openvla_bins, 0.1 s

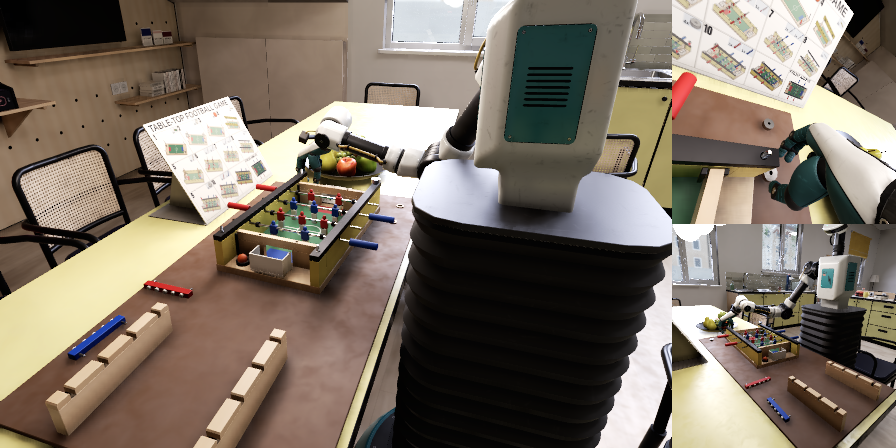R -80 -132 1337, 0 90 44, -67 -33 66, 34, tips 15 22 124, 24 71 125, 6 71 125, -10 40 67, -22 39 60. Base. Camera 1286, 0 -90 -45

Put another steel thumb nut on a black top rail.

128 135 131 128 128 128 91 128 128 128 128 128 128 128 128 128 128 128 128 128 128 128 128 128 128
